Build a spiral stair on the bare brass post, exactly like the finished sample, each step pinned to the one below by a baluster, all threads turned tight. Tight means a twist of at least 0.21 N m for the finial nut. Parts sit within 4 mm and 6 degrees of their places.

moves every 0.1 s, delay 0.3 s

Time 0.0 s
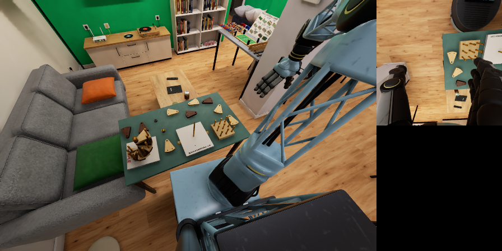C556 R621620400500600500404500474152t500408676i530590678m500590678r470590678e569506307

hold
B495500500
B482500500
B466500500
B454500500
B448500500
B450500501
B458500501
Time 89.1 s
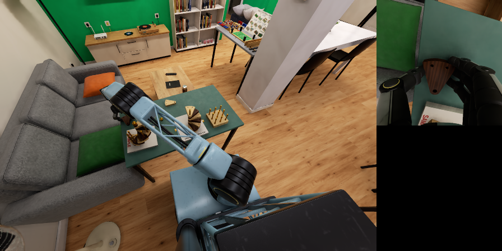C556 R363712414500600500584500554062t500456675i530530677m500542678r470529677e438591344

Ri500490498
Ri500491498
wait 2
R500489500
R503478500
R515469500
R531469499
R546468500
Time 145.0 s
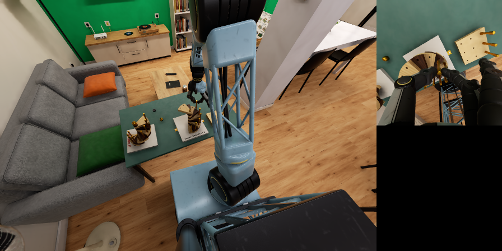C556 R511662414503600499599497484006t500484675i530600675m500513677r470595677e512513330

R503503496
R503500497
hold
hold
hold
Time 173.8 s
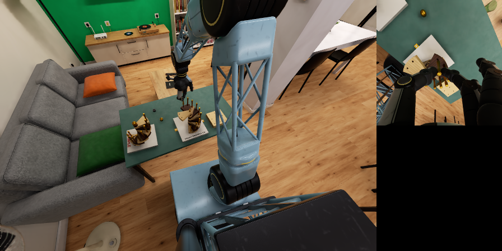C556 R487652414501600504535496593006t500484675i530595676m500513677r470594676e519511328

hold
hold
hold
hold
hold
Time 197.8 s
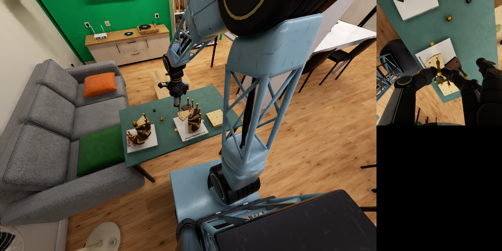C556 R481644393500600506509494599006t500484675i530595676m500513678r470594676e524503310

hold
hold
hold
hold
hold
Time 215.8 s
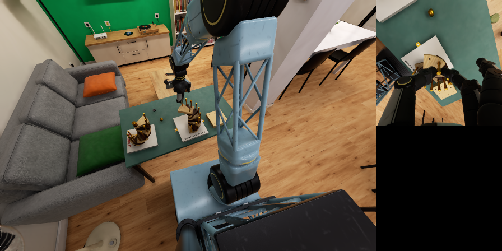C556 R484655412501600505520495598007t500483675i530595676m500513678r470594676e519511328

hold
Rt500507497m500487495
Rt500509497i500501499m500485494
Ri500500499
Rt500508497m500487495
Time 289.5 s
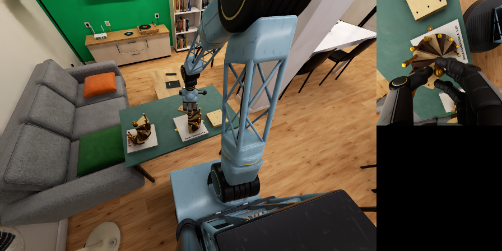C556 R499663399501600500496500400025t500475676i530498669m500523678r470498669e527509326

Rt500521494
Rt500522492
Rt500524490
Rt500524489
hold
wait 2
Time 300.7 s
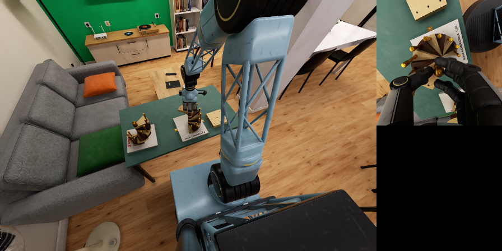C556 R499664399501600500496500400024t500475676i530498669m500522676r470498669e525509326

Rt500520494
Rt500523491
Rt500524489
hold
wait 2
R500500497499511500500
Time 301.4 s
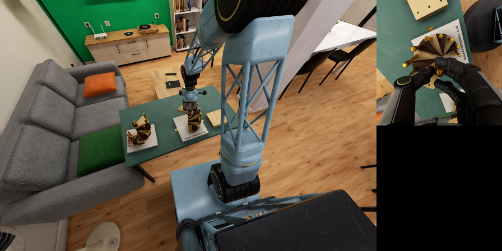C556 R499663399501600500496501400022t500479678i530498669m500524677r470498669e525509325

R500501497499523500500
R499501497500534500500
R499500497500542500500
R499500497500547500500
R498501497500549500500
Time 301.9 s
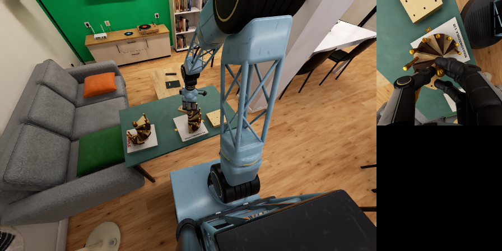C556 R499663399501600500481500402022t500480677i530498669m500525677r470498669e524509326

R498500498500550500500
R498500498500550500500e484501496
R497500499500549500500
R497500499500549500500
R497500500500550500500
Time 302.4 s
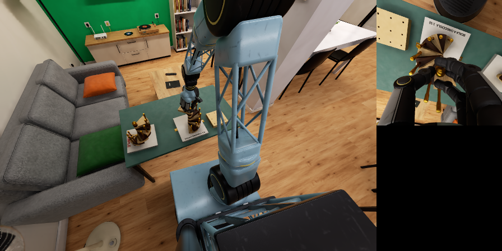C556 R499664399501600500415500447022t500480677i530498669m500525677r470498669e519509324

R497500501500550500500
R497500501500549500500
R498500502500549500500e483503496
R498500502501550500500
R498500502501550500500
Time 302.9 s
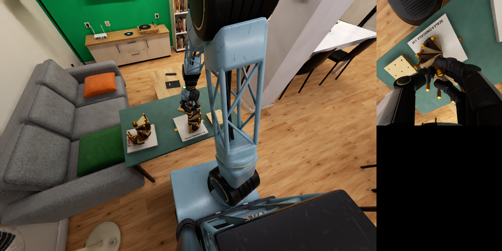C556 R500664399500600499405501532022t500480677i530498669m500525677r470498669e512510322

R499500503500549500500
R499500503500549500500
R500500503501550500500e480505496
R500500503501551500500
R501500503500551500500
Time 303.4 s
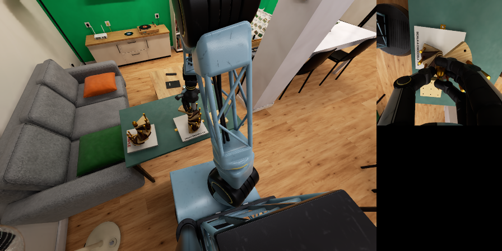C556 R499664398500600499464501593022t500480677i530498669m500525677r470498669e505511320

R501500503500552500500
R502500503500552500500
R502500503500552499500
R503501502500552499500e473510494
R503501501500552499500
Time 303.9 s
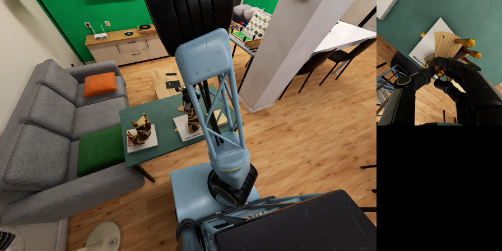C556 R499664398499600499551502586022t500480677i530498669m500525677r470498669e495513317

R504500501500552500500
R504500501500552500500e470514494
R504501500500552499500
R503501499500552499500
R504500499500552500500
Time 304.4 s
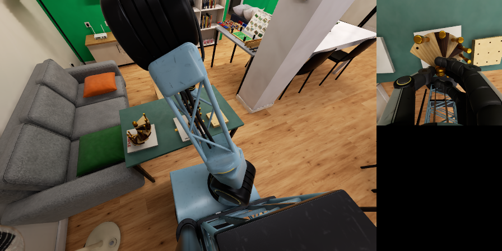C556 R499664398499600499599501511022t500480677i530498669m500525677r470498669e483518314

R503500498500552500500
R503501498500551499500e466524495
R503501498500550499500
R502501497500550500500
R502500497499549500500
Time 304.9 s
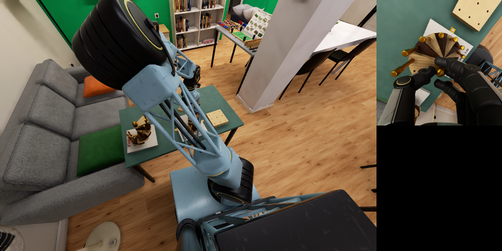C556 R498664399499600500569501427022t500479677i530498669m500524677r470498669e467527311

R501500497499548500500e471528498
R501501497500540500500
R500500497500529500500
R500500497499516500500
hold
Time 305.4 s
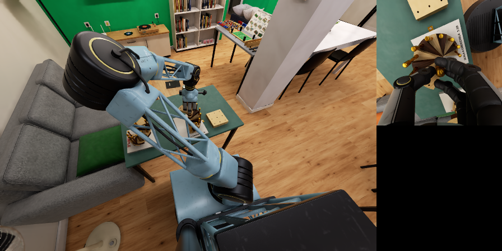C556 R499664399500600499488499401022t500479677i530498669m500524677r470498669e451540309

hold
Rt500490500m500505500
Rt500488499m500508500
Rt500490498m500509500
Rt500490497m500506500
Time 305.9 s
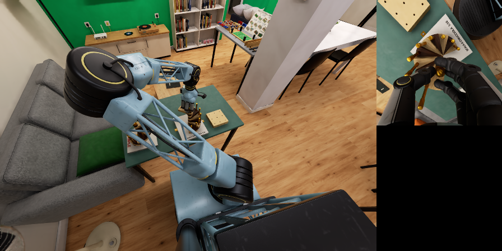C556 R499664399500600499461499408022t500480677i530498669m500524677r470498669e447545310

Rt500494499m500500501
Rt500498501m500497501
Rt500502501m500496501
hold
hold
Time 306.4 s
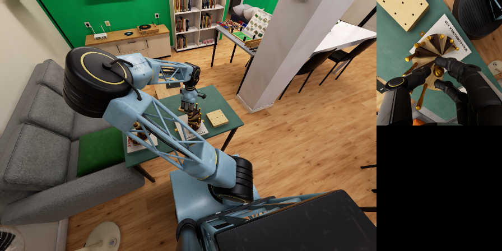C556 R499664399500600499461499408042t500467675i530498669m500532677r470498669e447544309

hold
Rt500501500
hold
R500500500500498500500
R500497500500490500500
R500494500500479500500
R501492499500466501500e519478497
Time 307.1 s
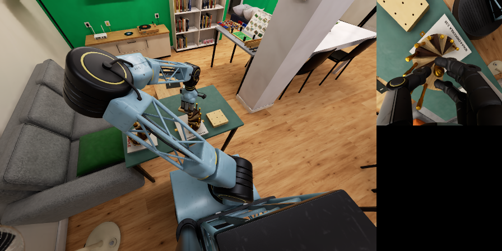C556 R499664399500600499462499408036t500469676i530498669m500528678r470498669e447544309

R501492499500456500500
R501494500500451500500
R501497500500449500500
R502499500500449500500
R501499500500449500500
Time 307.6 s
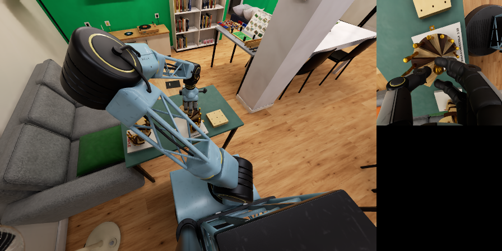C556 R499661398500600499515499401036t500469676i530498669m500528678r470498669e455536309

R500499500500450500500e531480504
R500500501500450501500
R501500500500449501500
R501499501501449500500e529485505
R501499500501449500500
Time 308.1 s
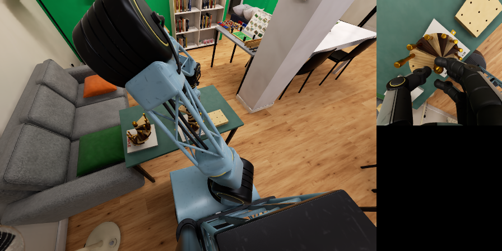C556 R499661398500600499588500453036t500469676i530498669m500528678r470498669e472523310

R500500500500450500500
R501500501500450500500
R500499501500450500500e523492506
R499499500500449500500
R500500501500449500500
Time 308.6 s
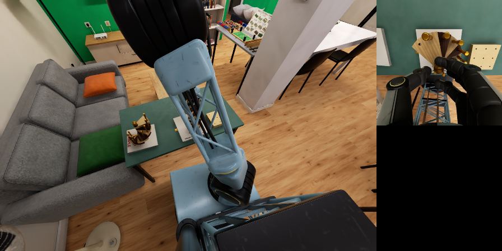C556 R500661399500600499591501541036t500469676i530498669m500528678r470498669e487515313

R501500501500450501500
R500499501499451501500e517496505
R499499500500452500500
R499500500500452500500
R500500499500451500500
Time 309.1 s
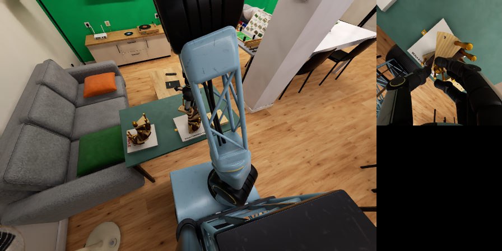C556 R499661399499600499522501597036t500469676i530498669m500528678r470498669e499512316

R500500500500451500500
R499500500500452500500
R499500500500452500500e511499504
R500500500500451500500
R499500499500451500500
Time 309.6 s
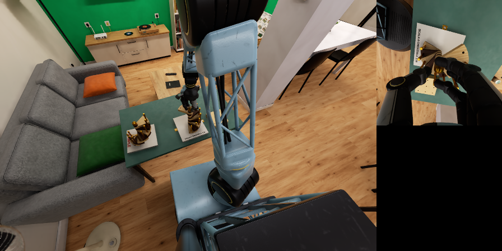C556 R499661399500600499439501579036t500469676i530498669m500528678r470498669e507510319

R500499499500452500500
R500499499500452500500
R500500499500452500500
R500501500500453500500e508500503
R500500500500453500500
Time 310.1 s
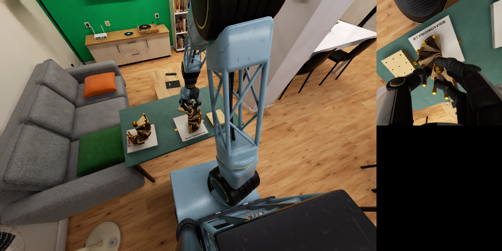C556 R499660399500600500400500503036t500469676i530498669m500528678r470498669e514509320

R500499499500453500500
R501500499500454500500
R500503500500454500500
R500506500500455500500
R500508500500461500500
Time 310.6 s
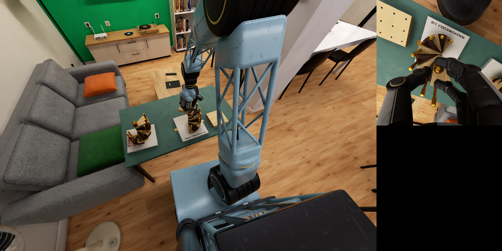C556 R499660399500600500432500426036t500469676i530498669m500528678r470498669e519508322

R501508499500471500500
R500505499500483500500
R500502500500493500500
hold
hold
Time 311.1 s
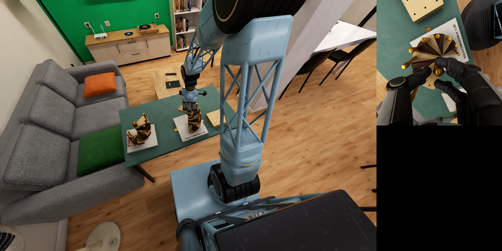C556 R499664398501600500493500400036t500469676i530498669m500528678r470498669e524509325

Rt500504500m500496500
Rt500512500m500487497
Rm500486495
Rm500486495
Rt500510500m500486495
Rt500514498m500486494
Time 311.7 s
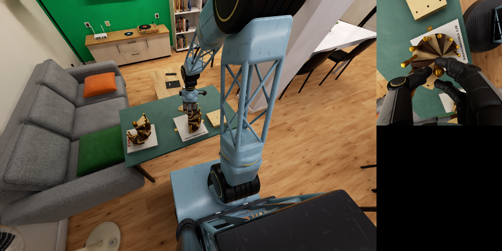C556 R499664399501600500496500400030t500472676i530498669m500525677r470498669e525509326

Rt500517497
Rt500520494
Rt500522492
Rt500523490
hold
hold
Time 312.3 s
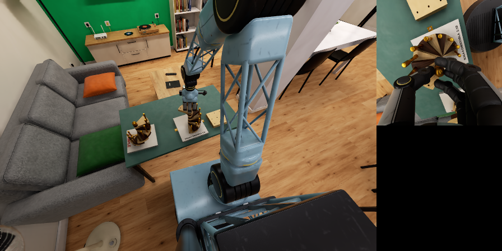C556 R499664399500600500496500400020t500478678i530498669m500522676r470498669e525509325

R500500497499511500500
R500500497499523500500e491500497
R499500497499535500500
R499500497500544500500
R499500497500549500500
R498500498500549500500
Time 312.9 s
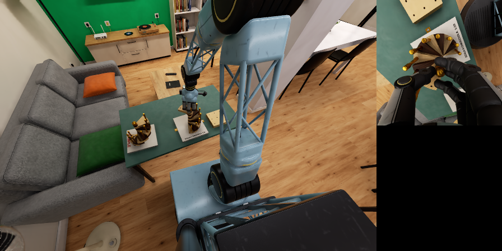C556 R499664399500600500481500402020t500480677i530498669m500523676r470498669e523509325

R498500498499548500500
R498500499500548500500
R498500499500549500500e484501496
R497500500500549500500
R497500500500549500500
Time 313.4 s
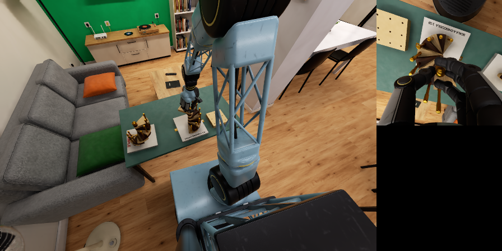C556 R499664399500600499415500448020t500480677i530498669m500523676r470498669e517510324

R497500501500549500500
R498500501500549500500
R498500502500550500500e483503496
R498500502501551500500
R498500503501551500500
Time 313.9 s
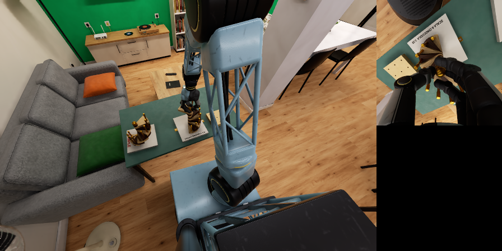C556 R499664399500600499405501532020t500480677i530498669m500523676r470498669e510510322

R499500503500551500500
R500500503500551500500e480505496
R500500503501551500500
R501500503501551500500
R501500503500551500500
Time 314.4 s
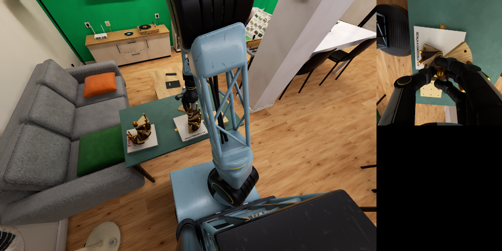C556 R499664399500600499465501594020t500481677i530498669m500523676r470498669e502512320

R502500503500551500500e476508495
R502500503501552499500
R503500502501553499500
R503500502500553500500
R504500502500550500500
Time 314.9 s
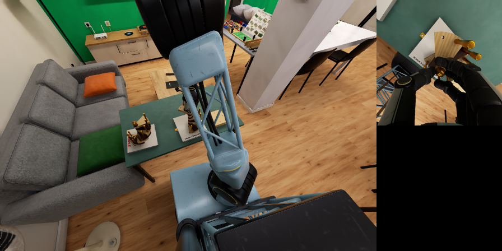C556 R499664398499600499552502585020t500480677i530498669m500523676r470498669e492514317

R504500501500540499500
R504500500500527499500e482509497
R505500500500513500500t500502498e490505499
R505500500500505500500t500503496e496502500
Rt500504495
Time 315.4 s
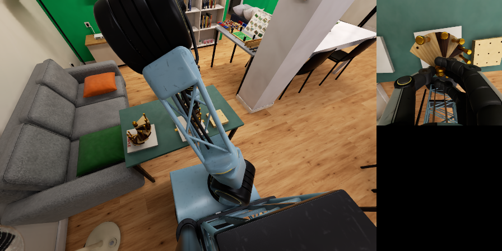C556 R499664398499600499599501516020t500480677i530498669m500523676r470498669e480519314

R502500500t500510493
R501499500500503499500t500510497i500555516m500499501r500555516
R501499500500511499500t500519494i500620493m500485495r500619494
R501499500500523500500t500528490i500606494m500472488r500606494
R501499500500537500500t500529488i500561486m500468485r500560486
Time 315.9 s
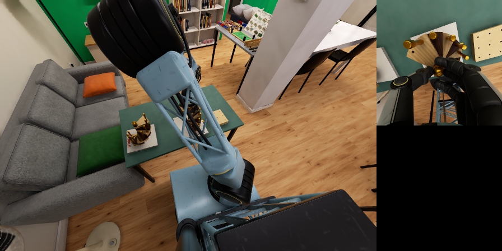C556 R499665398499600499600501504021t500475676i530498669m500519675r470498669e477521314

R501499500500547500500i500508496r500508496
R501500500500551500500e468521494
R501500500500551500500t500527488i500494503r500492504
R501499500500550500500i500494503m500468484r500494503
R501499500500548500500
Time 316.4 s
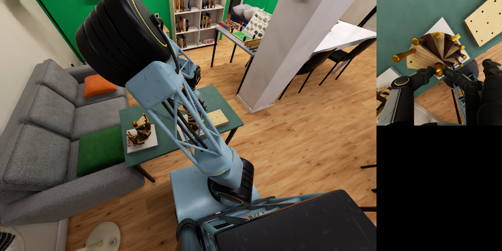C556 R499664398500600499590500457019t500477676i530605671m500520676r470604671e469525312

R501499499500539500500i500495502r500497502
R501499499500527500500e482516498
R501499500500514500500
hold
hold
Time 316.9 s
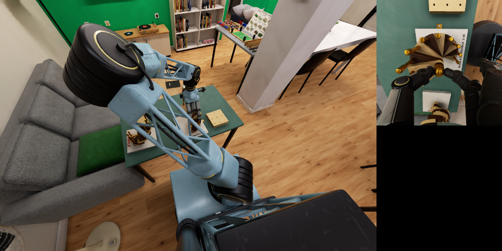C556 R499664398499600500528500404019t500477676i530597675m500520676r470597675e455536310

R501499499500509500500
R501499499500518500500
R501499499500528500500
R501499500500534500500
R501499500500531500500
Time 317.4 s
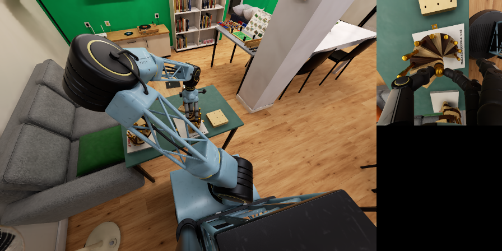C556 R499665399499600499513499401019t500477676i530595676m500520676r470595676e452540310

R501499499500522500500
R501499499500512500500
hold
hold
Rt500524490m500470485
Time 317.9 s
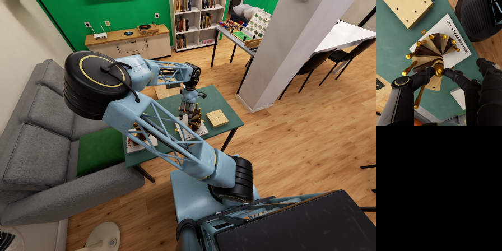C556 R499665399499600499466499406019t500477676i530595676m500520676r470595676e445547309

Rt500511497m500486495
Rt500499500m500499500
Rm500501500
hold
Rt500500499
Rt500499500m500501500
R500500500t500495499i500505498m500505500r500505497
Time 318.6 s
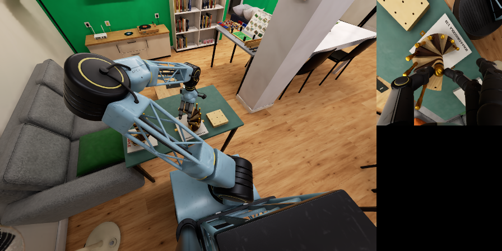C556 R499664399500600499462499407023t500475677i530595676m500521676r470595676e445547309

Rt500493499i500517491m500508501r500516491
Ri500520489r500522486
Rt500497500i500519488m500503502r500521486
R500500500500493500500i500515489m500500501r500515489e501499500
R500500500500482500500t500501500i500510492r500509493
R501500500500469500500i500507494r500505496
R502500499500459500500
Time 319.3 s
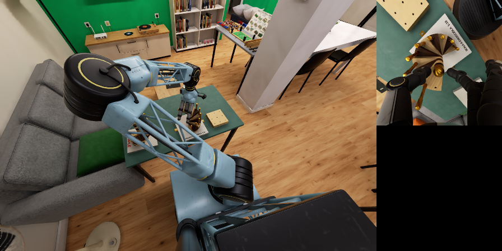C556 R499664399500600499462499408038t500468676i530613666m500529677r470615665e445547309

R501500499500454500500e524475501
R500499500500452500500r500501499
R501499500500451500500
R501499500500451500500e528476503
R501499500501451500500
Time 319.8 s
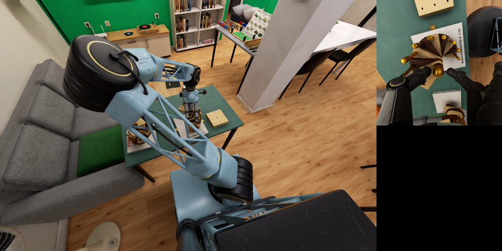C556 R499665398500600499519499402037t500469676i530624657m500529678r470624657e453539310

R500500500501451500500
R501500500500450500500e530481505
R501499501500456500500
R500499501500467500500
R500499500500480500500
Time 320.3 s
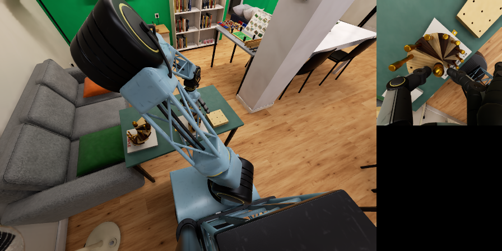C556 R500665398500600500588500453037t500469676i530624657m500528678r470625657e469526312

R500500500500491500500
hold
hold
Rt500501500m500498500
Rt500505500m500495500
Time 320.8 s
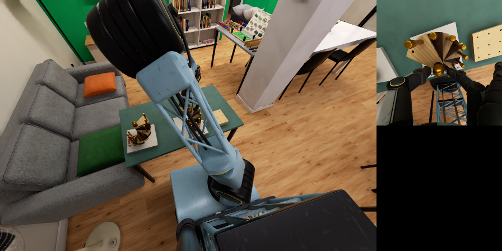C556 R499664399500600500600500504037t500469676i530624657m500528678r470625657e477521314

hold
Rt500505500m500495500
Rt500499500m500495500
Rt500499500m500495500
Rm500495500
Rt500505499m500494498r500499501
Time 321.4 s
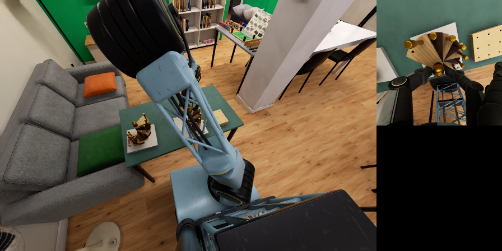C556 R499664399500600500600500504028t500472676i530624657m500524678r470625657e477521314

Rt500515496i500495505m500481492r500494505
Rt500524491i500493506m500468484r500493506
Rt500525490i500493506m500464481r500493506
Rt500526489i500492506m500463481r500492506
Ri500492506r500492506
Rt500525490i500492506r500492506
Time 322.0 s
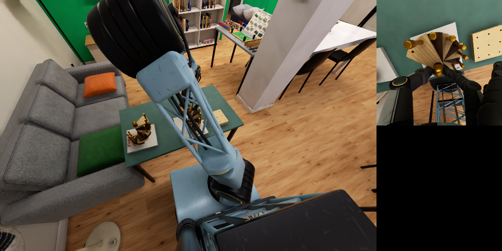C556 R500664399500600500600500504022t500474676i530621660m500519677r470621660e477521314

Ri500492505r500492505
Ri500492505r500492505
Ri500493504r500493504
R500499500500505500500i500492504r500492504
R500499500500515500500
